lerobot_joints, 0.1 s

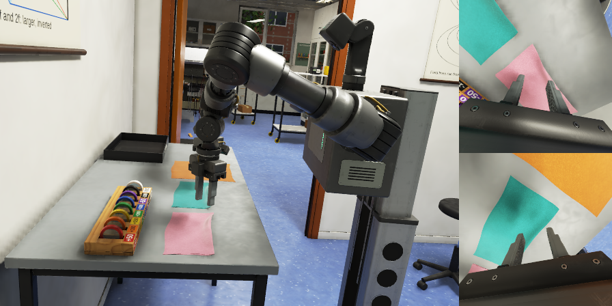R joints 114 20 -120 114 -62 13 42, 473 -158 73, 0 0 -100, -65 -76 0, 42. L joints 117 14 -122 116 -56 13 54, 458 121 72, 0 0 -100, -71 70 0, 42. Torso joints 687. Base. Camera 406 1113 464, -1 -97 -25, -100 -1 9
{"right_j1.pos": 114.2, "right_j2.pos": 19.9, "right_j3.pos": -119.9, "right_j4.pos": 114.5, "right_j5.pos": -61.8, "right_j6.pos": 12.6, "right_j7.pos": 41.8, "right_grip.pos": 39, "left_j1.pos": 116.6, "left_j2.pos": 13.6, "left_j3.pos": -122.3, "left_j4.pos": 116.0, "left_j5.pos": -56.3, "left_j6.pos": 12.7, "left_j7.pos": 54.0, "left_grip.pos": 39, "t1.pos": 686.6, "forward.pos": 0.0, "left.pos": 0.0, "turn_left.pos": 0.0}

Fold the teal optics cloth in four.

{"right_j1.pos": 113.7, "right_j2.pos": 17.6, "right_j3.pos": -120.1, "right_j4.pos": 112.5, "right_j5.pos": -61.1, "right_j6.pos": 12.9, "right_j7.pos": 33.8, "right_grip.pos": 40, "left_j1.pos": 117.1, "left_j2.pos": 15.1, "left_j3.pos": -124.5, "left_j4.pos": 116.2, "left_j5.pos": -55.0, "left_j6.pos": 12.4, "left_j7.pos": 44.0, "left_grip.pos": 40, "t1.pos": 688.0, "forward.pos": 0.0, "left.pos": 0.0, "turn_left.pos": 0.0}
